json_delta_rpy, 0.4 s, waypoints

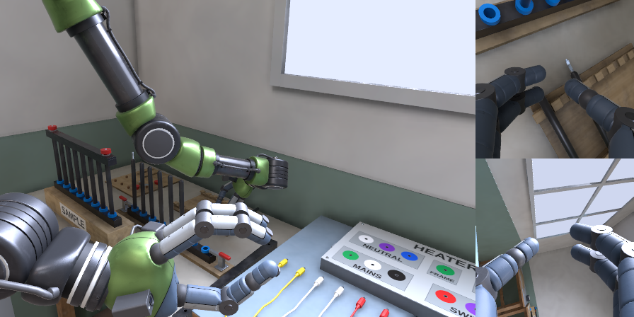R 405 -221 422, 97 0 25, -25 0 97, 30, tips 0 -24 146, 12 23 147, -12 23 147. L 392 462 109, -60 15 -79, -18 93 31, 18, tips 0 18 145, 12 -17 147, -12 -17 146. Base. Camera 357 -504 619, 8 94 -34, 100 -8 3

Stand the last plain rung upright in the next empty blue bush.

{"right": {"position": {"x": 0.0, "y": 0.2, "z": 0.0}, "thumb": {"thumb_x": 0.0, "thumb_y": -0.3, "thumb_z": 0.2}, "index": {"index_x": 0.0, "index_y": 0.3, "index_z": 0.1}, "middle": {"middle_x": 0.0, "middle_y": 0.3, "middle_z": 0.1}}, "left": {"position": {"x": 30.3, "y": 34.4, "z": -18.8}, "rotation": {"roll": -3.5, "pitch": -23.0, "yaw": 17.7}, "grip": 0.15, "thumb": {"thumb_x": 0.0, "thumb_y": 0.3, "thumb_z": 0.1}, "index": {"index_x": 0.0, "index_y": 0.5, "index_z": -0.1}, "middle": {"middle_x": 0.0, "middle_y": -0.3, "middle_z": -0.1}}}
